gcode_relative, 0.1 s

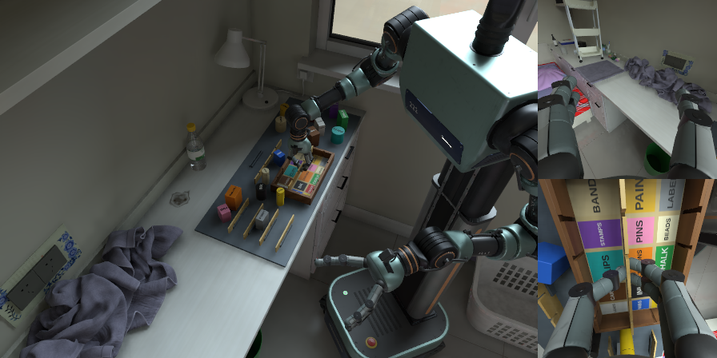R 267 -412 55, -8 7 -99, -69 71 11, 0, tips 0 -7 144, 12 7 146, -12 7 146. L 480 247 396, 98 0 -19, 0 -100 0, 126, tips 0 75 145, 12 -74 147, -12 -74 147. Base. Camera 743 589 1210, -22 -63 -74, -94 34 -1

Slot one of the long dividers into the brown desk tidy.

T1 G91 G1 X-0.8 Y-0.3 Z-4.6 A0.0 B0.0 C0.0 S0.5
